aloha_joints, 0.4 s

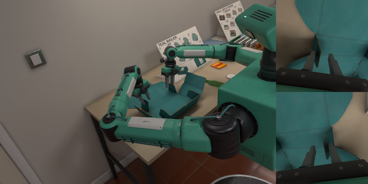R joints 80 29 -74 84 91 -91 54, 649 -102 849, -6 23 -97, 0 -97 -23, 35. L joints 82 30 -77 85 93 -89 54, 647 102 847, -7 -23 -97, 2 -97 23, 35. Torso joints 492. Base. Camera -179 680 1543, 71 -46 -53, -62 -77 -17
[1.427, 0.521, -1.352, 1.476, 1.623, -1.560, 0.951, 0.32, 1.394, 0.513, -1.295, 1.474, 1.585, -1.589, 0.939, 0.32, 0.492, 0.000, 0.000, 0.000]

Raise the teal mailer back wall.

[1.519, 0.276, -1.585, 0.959, 1.890, -1.932, 0.743, 0.32, 1.496, 0.278, -1.526, 0.957, 1.843, -1.951, 0.735, 0.32, 0.491, 0.000, 0.000, 0.000]
